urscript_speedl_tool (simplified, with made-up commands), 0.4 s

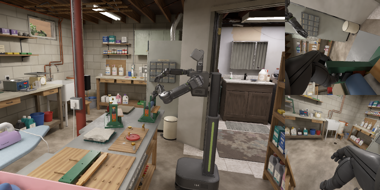R 189 356 2600, -42 88 -21, -55 -7 83, 64, tips 13 1 104, 18 77 106, 3 78 106, -10 78 102, -23 77 91. L 130 489 2193, -54 82 20, -24 8 -97, 10, tips 12 -28 104, 20 -52 105, 5 -49 105, -8 -35 47, -18 -35 43. Base. Camera 667, 0 20 98, 100 -2 0

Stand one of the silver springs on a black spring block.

right: speedl(in_tool([0.000, 0.000, 0.000, 0.00, 0.00, 0.00]), a=5)
right: rq_move(53)
right: set_thumb([0.000, 0.000, 0.000])
right: set_index([0.000, 0.000, 0.000])
right: set_middle([0.000, 0.000, 0.000])
right: set_ring([0.000, 0.000, 0.000])
right: set_little([0.000, 0.000, 0.000])
left: speedl(in_tool([-0.003, -0.002, -0.001, 0.00, 0.00, 0.00]), a=5)
left: rq_move(255)
left: set_thumb([0.000, 0.000, 0.000])
left: set_index([-0.002, 0.002, 0.000])
left: set_middle([0.001, 0.004, -0.002])
left: set_ring([0.000, 0.000, 0.000])
left: set_little([0.000, 0.000, 0.000])
set_base([0.000, 0.000, 0.000])
